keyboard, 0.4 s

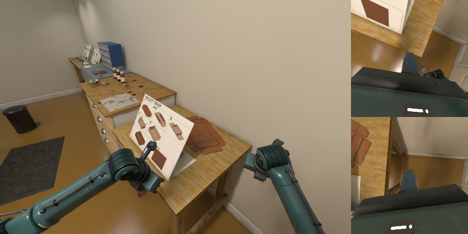R 320 491 372, 27 87 41, 84 0 -54, 0. L -64 479 327, 31 88 37, 76 0 -65, 0. Base. Head 8 32. Camera 631, 0 53 85, 100 0 0

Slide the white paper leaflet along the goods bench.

B 19 -45 5.2
